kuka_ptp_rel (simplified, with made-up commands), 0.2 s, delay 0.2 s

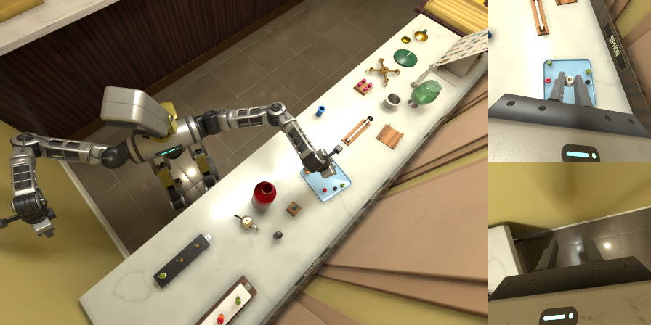R joints 58 122 -35 121 -86 99 78, 236 -529 970, 13 -39 -91, -95 -31 0, 45. L joints 126 66 -112 73 -125 103 78, 450 624 997, 3 70 -72, 99 -9 -5, 19. Torso joints 241. Base. Camera 618 96 1905, -33 18 -92, 41 91 4

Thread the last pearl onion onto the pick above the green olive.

R: PTP_REL {A1 0.07, A2 0.04, A3 -0.18, A4 0.11, A5 -0.05, A6 -0.12, A7 0.05}
L: PTP_REL {A1 2.12, A2 -1.01, A3 3.06, A4 3.77, A5 5.67, A6 0.65, A7 -5.30}
L: GRIP(12.9)
